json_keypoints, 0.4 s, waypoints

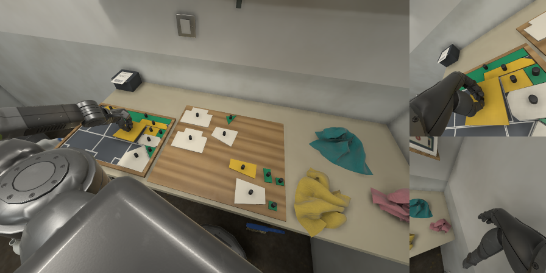R 348 -463 623, 0 0 -100, 87 -50 0, 96, tips 15 -12 123, 21 106 124, 4 106 125, -13 107 122, -28 104 102. L 266 606 43, 3 -1 -100, -84 -55 -2, 5, tips 15 -35 124, 24 -55 125, 6 -55 125, -10 -43 56, -22 -41 51. Base. Head 33 52. Camera 54 42 601, 51 33 -79, 55 -84 0
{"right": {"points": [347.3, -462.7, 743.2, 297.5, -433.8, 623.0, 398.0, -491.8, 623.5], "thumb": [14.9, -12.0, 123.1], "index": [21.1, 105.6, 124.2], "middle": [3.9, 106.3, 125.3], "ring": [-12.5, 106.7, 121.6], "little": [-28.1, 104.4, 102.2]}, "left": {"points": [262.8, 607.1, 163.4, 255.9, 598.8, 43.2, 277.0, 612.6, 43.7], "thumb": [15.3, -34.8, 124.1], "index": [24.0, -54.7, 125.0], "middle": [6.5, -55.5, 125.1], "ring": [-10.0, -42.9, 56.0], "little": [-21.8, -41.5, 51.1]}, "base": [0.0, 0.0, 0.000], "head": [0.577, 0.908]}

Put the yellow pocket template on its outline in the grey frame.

{"right": {"points": [346.4, -463.2, 743.3, 296.7, -434.3, 623.1, 397.2, -492.2, 623.5]}, "left": {"points": [263.7, 605.2, 162.5, 258.9, 598.5, 42.3, 275.7, 609.4, 42.7], "thumb": [17.0, -47.9, 120.0], "index": [21.9, -48.3, 123.1], "middle": [5.8, -49.9, 122.8], "ring": [-10.1, -43.2, 55.8], "little": [-21.2, -40.7, 51.1]}, "base": [-0.1, -0.2, 0.000]}
